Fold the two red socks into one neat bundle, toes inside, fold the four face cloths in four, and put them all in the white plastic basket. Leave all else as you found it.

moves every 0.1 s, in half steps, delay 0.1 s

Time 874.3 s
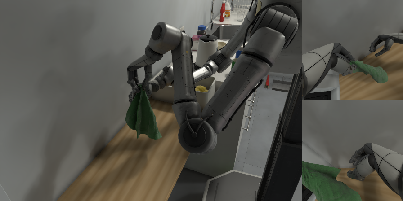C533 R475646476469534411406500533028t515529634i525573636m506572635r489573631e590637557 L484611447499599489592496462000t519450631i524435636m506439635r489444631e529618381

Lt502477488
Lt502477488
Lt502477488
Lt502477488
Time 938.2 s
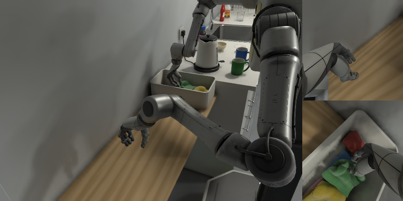C533 R533684579548585481421552532006t517540635i524562635m506562635r489558632e579562615 L477653417500600500586500450040t514477634i525422636m507421635r489421631e565609346

R491508504500498504500t502521492
R492508502502500505500t502521492
R492510502502500505500t502521492
R494510503502498505500t502521492m500495498
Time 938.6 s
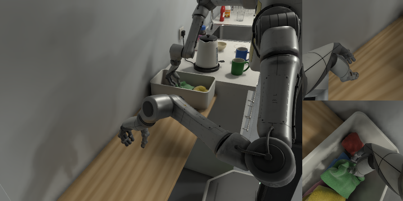C533 R531686580546587481419550531006t517540635i524562635m506562635r489558632e580563614 L477653417500600500586500450040t514477634i525422636m507421635r489421631e565609346

R493510505502498505500t502521492
R494510503503498506500t502521492
R495508502503498506500t502521492
R497504501502500505500t502521492
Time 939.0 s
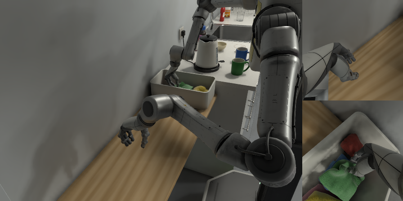C533 R528689581543589484417546531006t517540634i524562635m506562635r489558632e580567614 L477653417500600500586500450040t514477634i525422636m507421635r489421631e565609346

R497504501500500504500t502521492
Rt502521492
R502500501t502521492
Rt502521492
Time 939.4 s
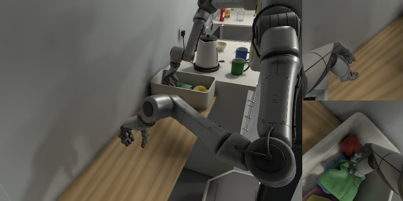C533 R528689581541590484416544531006t517540634i524562635m506562635r489558632e581568615 L477653417500600500586500450040t514477634i525422636m507421635r489421631e565609346

Rt502521492
Rt502521492
Rt502521492
Rt502521492
Rt502521492
R500500500503500504500t502519493i499489496m500496498
R497500496505500512500t501510496i499494498m500498499r500503500
R497500496508500518500t500500499i500500499m500501500r500506500
R496498498508500523500t499493500i500505500m500505500r500508499
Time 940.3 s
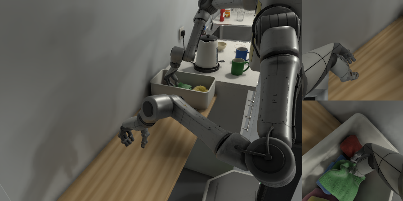C533 R527689581537592486414539532007t517540634i525563635m507563635r489559632e584571616 L476653417500600501586500450040t514477634i525422636m507421635r489421631e565609346

R496498500507500524500t499496500i500502500m500501500r500505500
R495498502509500525500t499494500i500504500m500504500r500506500
R495498502510500528500i500502500m500502500r500503500e536534509
R497496501510500528500t499494500i500505500m500505500r500506500
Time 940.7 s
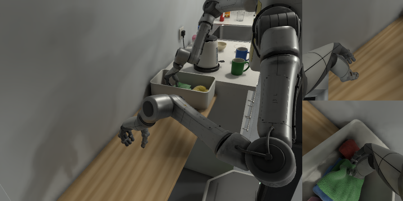C533 R524689581521598493409522534018t516533634i525567635m507567636r489567631e592578618 L477653417500600501586500450040t514477634i525422636m507421635r489421631e565609346

R498494499510500528500t499494499i500505500m500505500r500505500
R497494501509500525500t499494499
R496496503508500523500
R495496502506500522500
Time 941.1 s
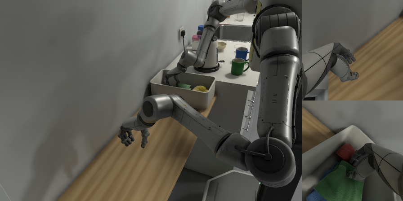C533 R523688581502600500406502535030t515526634i525573635m507573635r489573631e599584619 L477653417500600501586500450040t514477634i525422636m507421635r489421631e565609346

R492496502506500519500
R491496504506500519500t500501501
R489494503506500519500t500502501
R490494501505500516500t500503501
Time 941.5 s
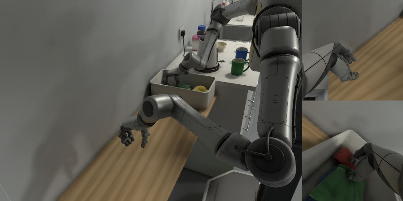C533 R520688582489599505407488535032t514525634i525573635m507573636r489573631e604590618 L477653417500600500586500450040t514477634i525422636m507421635r489421631e565609346

R489494503504500514500
R488492505505500512500t500502500
R489490503504500509500
R490486501503500506500e492496498
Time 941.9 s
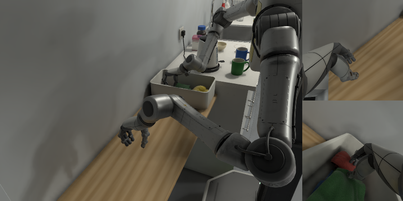C533 R517686583480598508409478534029t515528635i525573635m507573636r489573631e605592618 L477653417500600500586500450040t514477634i525422636m507421635r489421631e565609346

R493484501
R493480501
R497482501499500502500
hold
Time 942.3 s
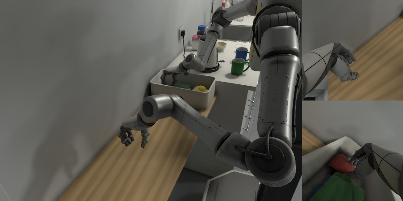C533 R515683583478597509409476534029t515528634i525573635m507573636r489573631e604590618 L477653417500600500586500450040t514477634i525422636m507421635r489421631e565609346

hold
hold
R502490501499500497500
R503478499498500495500
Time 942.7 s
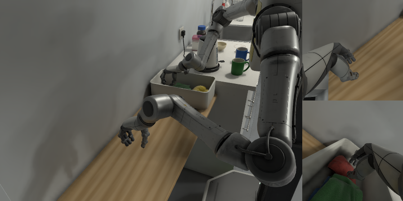C533 R515682583478597509409476534029t515528634i525573635m507573636r489573631e604590619 L477653417500600500586500450040t514477634i525422636m507421635r489421631e565609346

R501466498497500494500
R501458498497500494500
R502452496496500491500e486452513
R504448497497500489500
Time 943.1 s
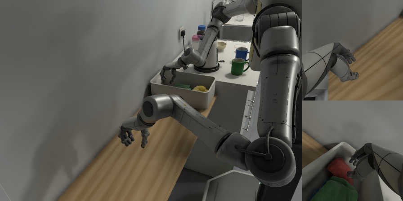C533 R515674583483598506408482534028t515528634i525573635m507573636r489573631e603582621 L477653417500600500586500450040t514477634i525422636m507421635r489421631e565609346

R503448495497500489500
R505450491497498489500t500499500i500501500m500501500r500502500
R504450484496498491500t500498500i500502500m500502500r500503500
R504450480496500491500e480454503
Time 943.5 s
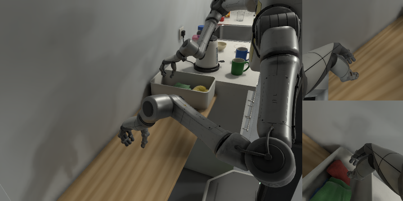C533 R516664581490599504407489534030t515528634i525574635m507574636r489575631e602573623 L477653417500600500586500450040t514477634i525422636m507421635r489421631e565609346

R506452473496500491500
R504452468498498492500i500501500m500501500
R506456464498498492500t500497500i500503500m500503500r500502500
R506458464498498492500
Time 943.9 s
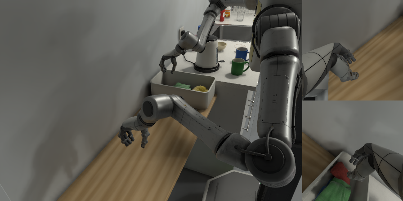C533 R516654574496600501406496534034t515526634i525576635m507576636r489576631e598565623 L477653417500600500586500450040t514477634i525422636m507421635r489421631e565609346

R507462463498498492500
R507466463499498493500
R508470461498500495500t500498500i500502500m500502500r500503500
R508472461498500495500e472482489
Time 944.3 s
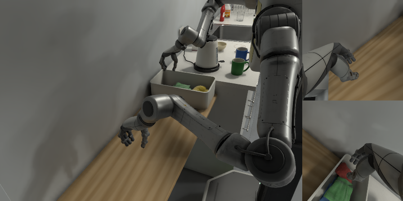C533 R518647566501600500406501533038t514524634i525578635m507578636r489578631e593561622 L477653417500600500586500450040t514477634i525422636m507421635r489421631e565609346

R509474459498498495500e470480488
R510476457
R512478454497498496500t499496500i500504500m500504500r500503500
R512478454497498496500r500504500
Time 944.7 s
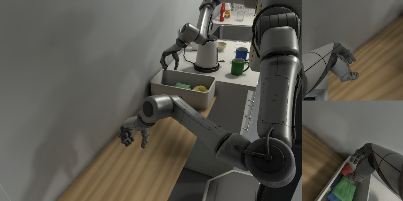C533 R519642557504600499405504532042t514522634i525580635m507580636r489581631e588558620 L477653417500600500586500450040t514477634i525422636m507421635r489421631e565609346

R513482452500498496500
R514484450499498497500t500498500
R513486452499498497500e467496482
R512490457499498497500e464494478
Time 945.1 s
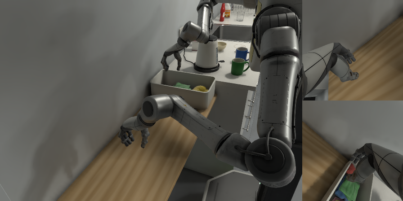C533 R521639547506600498405506531049t513518634i525583635m507583636r489584631e581558616 L477653417500600500586500450040t514477634i525422636m507421635r489421631e565609346

R510492465e473502483
R507494474e480504487
hold
hold
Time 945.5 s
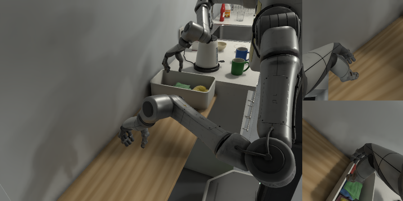C533 R522638541507600498405507530049t513518634i525583635m507583636r489584631e577558613 L477653417500600501586500450040t514477634i525422636m507421635r489421631e565609346

hold
R505500491497498501500
R504504480496498503500t500499500i500501500m500501500
R504506468495500504500t500497500i500503500m500503500r500502500
R504506459494500503500
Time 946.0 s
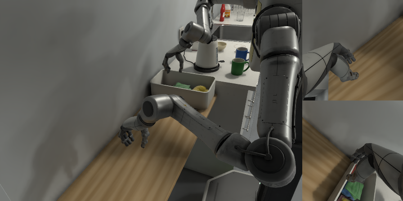C533 R522639538506600496405507529050t513518634i525584635m507584636r489584631e575561612 L477653417500600500586500450040t514477634i525422636m507421635r489421631e565609346

R505508450491500504500
R505510446489498508500r500501500
R505512446489498508500t499497500i500504500m500504500r500504500e480536478
R506512448489500508500t499496500e481536476
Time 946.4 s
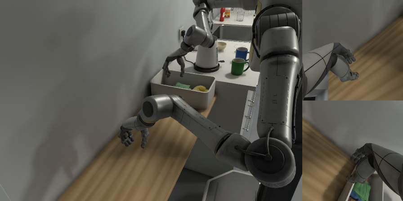C533 R522641527502599490404505528055t513515634i525586635m507586636r489586631e571568607 L476653417500600501586500450040t514477634i525422636m507421635r489421631e565609346

R507514447486500508500e486542476
R507514447486500508500t500499500
R506514448486500508500t500497500i500503500m500503500r500504500
R505514450484500509500t499497500i500504500m500504500
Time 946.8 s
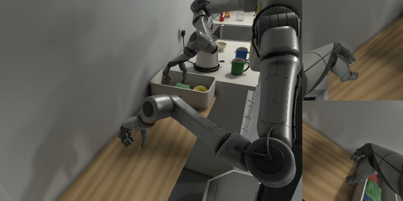C533 R523644516497598482404502528062t512512634i525590635m507590636r489590631e568578602 L477653417500600501586500450040t514477634i525422636m507421635r489421631e565609346

R505516450484500509500i500503500
R505516450484500509500m500501500e498544478
R505516450484500509500t499496500i500503500m500503500r500504500
R506518451481500510500
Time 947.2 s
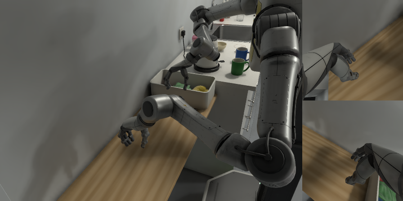C533 R523647506491596472404499528068t512509634i525593635m507593636r489593631e568585599 L477653417500600500586500450040t514477634i525422636m507421635r489421631e565609346

R506520451481500510500
R505518453480500512500t500498499i500503500m500503500r500502500
R505520453478500511500t500497499i500503500r500502500e518552480
R507520454478500511500i500503500m500503500r500503500e522552480
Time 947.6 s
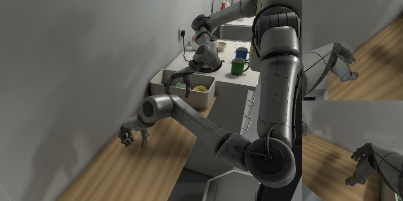C533 R523650495485590460404496528075t511505634i525596635m507596636r489597631e570597594 L477653417500600501586500450040t514477634i525422636m507421635r489421631e565609346

R505522453477500513500t499496500i500503500m500504500r500504500e526556478
R504522455475502512500e530558478
R504522459476502510500e532554479
R506520464479500509500e531548481
